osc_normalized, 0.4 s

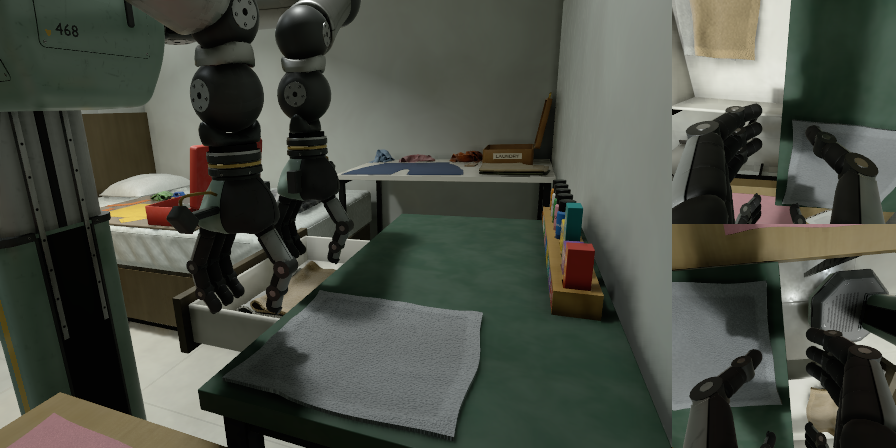R 472 -131 912, -1 0 -100, -100 0 1, 51, tips 0 -35 145, 23 33 147, 0 33 147, -23 33 147. L 474 39 915, -1 -1 -100, 100 1 -1, 50, tips 0 35 145, 23 -33 147, 0 -33 147, -23 -33 147. Base. Camera 774 -521 1121, -41 88 -25, 91 41 -5

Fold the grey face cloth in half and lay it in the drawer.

[0.338, -0.158, 0.021, 0.000, 0.000, 0.000, 0.18, 0.000, 0.000, 0.000, 0.000, 0.000, 0.000, 0.000, 0.000, 0.000, 0.000, 0.000, 0.000, 0.338, -0.157, 0.019, 0.000, 0.000, 0.000, 0.19, 0.000, 0.000, 0.000, 0.000, 0.000, 0.000, 0.000, 0.000, 0.000, 0.000, 0.000, 0.000, 0.000, 0.000, 0.000]
